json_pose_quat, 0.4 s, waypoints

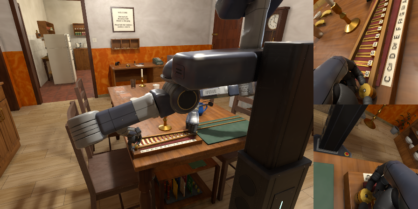R 417 -67 806, 0 0 -100, -84 54 0, 13, tips 17 25 106, 18 62 108, 7 44 74, -10 40 66, -21 39 59. L 400 310 806, -1 0 -100, -68 74 0, 11, tips 17 -28 106, 18 -64 107, 6 -44 73, -10 -41 65, -21 -39 58. Base. Camera -413 464 1375, 88 -30 -36, -33 -94 -1
{"right": {"position": [0.417, -0.067, 0.806], "rotation": [0.001, 0.482, -0.876, -0.001], "gripper": 0.013, "thumb": [0.017, 0.025, 0.106], "index": [0.018, 0.062, 0.108], "middle": [0.007, 0.044, 0.074], "ring": [-0.010, 0.040, 0.066], "little": [-0.021, 0.039, 0.059]}, "left": {"position": [0.400, 0.310, 0.806], "rotation": [0.004, 0.363, -0.932, -0.001], "gripper": 0.011, "thumb": [0.017, -0.028, 0.106], "index": [0.018, -0.064, 0.107], "middle": [0.006, -0.044, 0.073], "ring": [-0.010, -0.041, 0.065], "little": [-0.021, -0.039, 0.058]}, "base": [0.000, 0.000, 0.000]}

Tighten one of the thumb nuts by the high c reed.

{"right": {"rotation": [0.002, 0.447, -0.895, 0.000], "gripper": 0.000, "thumb": [0.019, 0.044, 0.099], "index": [0.022, 0.045, 0.098], "middle": [0.007, 0.044, 0.068], "ring": [-0.010, 0.040, 0.060], "little": [-0.020, 0.039, 0.055]}, "left": {"position": [0.400, 0.310, 0.807], "rotation": [0.000, 0.305, -0.952, -0.002], "gripper": 0.000, "thumb": [0.019, -0.045, 0.099], "index": [0.021, -0.047, 0.099], "middle": [0.007, -0.044, 0.068], "ring": [-0.010, -0.041, 0.061], "little": [-0.020, -0.039, 0.055]}}
